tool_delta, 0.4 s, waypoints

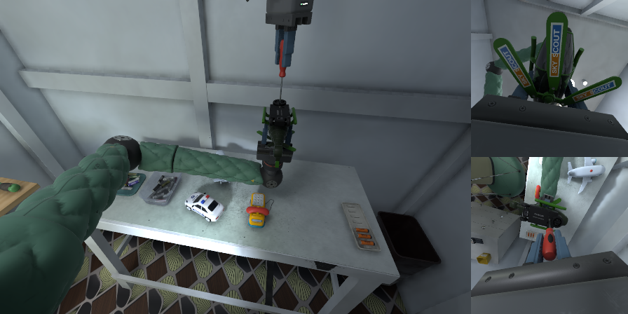R 116 115 511, 6 100 -1, -34 3 94, 22. L 125 286 489, -1 -100 0, -99 1 15, 57. Base. Head 9 39. Camera 683, 0 64 77, 100 0 0

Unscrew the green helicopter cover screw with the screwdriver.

R501499499500500500479 L499500501500500500490 B500500500
